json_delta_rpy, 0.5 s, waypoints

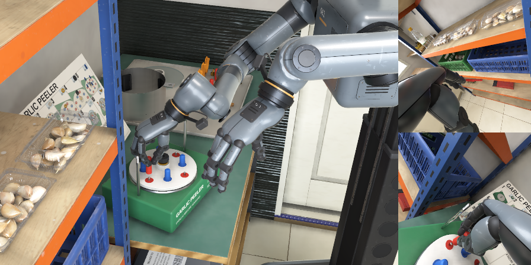R 580 93 159, 8 -3 -100, 98 17 7, 2, tips 17 37 123, 24 52 123, 6 60 125, -14 43 56. L 427 431 384, 0 -1 -100, -87 -50 1, 96, tips 17 13 122, 29 -106 123, 6 -107 125, -18 -107 121. Base. Camera 593 1201 958, -10 -83 -54, -99 10 3

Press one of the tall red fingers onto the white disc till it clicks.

{"right": {"position": {"x": -1.0, "y": 0.6, "z": -27.8}, "rotation": {"roll": -0.1, "pitch": -0.2, "yaw": 0.0}, "grip": 0.00, "thumb": {"thumb_x": 3.1, "thumb_y": 20.7, "thumb_z": -8.3}, "index": {"index_x": 0.0, "index_y": -5.1, "index_z": -2.1}, "middle": {"middle_x": 0.0, "middle_y": -17.8, "middle_z": -8.8}, "ring": {"ring_x": 0.2, "ring_y": -0.8, "ring_z": 0.6}}, "left": {"position": {"x": 0.7, "y": -0.7, "z": 0.1}, "rotation": {"roll": 0.0, "pitch": 0.0, "yaw": -0.1}}, "base": {"forward": 0.0, "left": -0.1, "turn_left": 0.0}}
